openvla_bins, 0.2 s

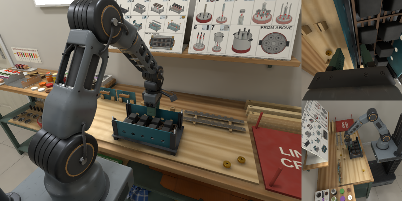R 13 45 787, 2 85 52, -35 50 -80, 47. Base. Camera 560, -3 -85 -52

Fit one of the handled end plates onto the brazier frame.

128 119 123 128 128 128 127 128 128 128
